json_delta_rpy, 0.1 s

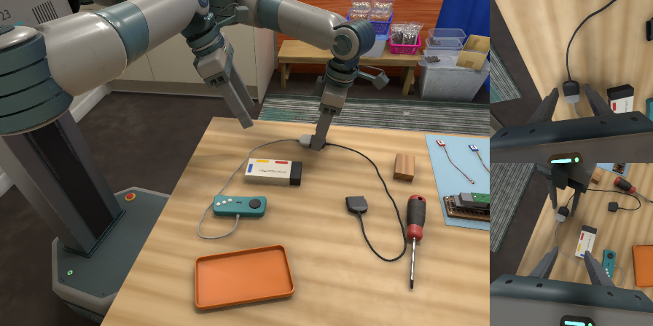R 619 37 146, 34 11 -93, 30 -96 0, 66. L 771 135 29, -19 -1 -98, 4 -100 0, 66. Camera 863 -540 563, -31 67 -67, 94 34 -9

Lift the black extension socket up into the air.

{"right": {"position": {"x": -0.4, "y": 0.4, "z": 0.0}}, "left": {"position": {"x": -0.6, "y": -0.1, "z": -1.9}}}
